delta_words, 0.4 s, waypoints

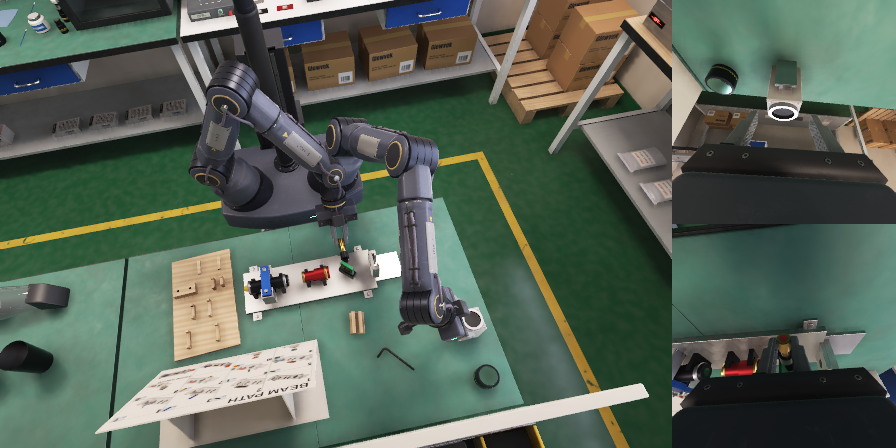R -47 992 511, 9 89 -44, 98 0 19, 19. L 249 924 255, 56 82 12, -20 0 98, 74. Base. Camera 1049, -5 87 49, 100 6 0

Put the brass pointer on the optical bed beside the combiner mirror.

R right 2 near 10 tipaway 0 close 19 L right 0 tipaway 0 B500500500
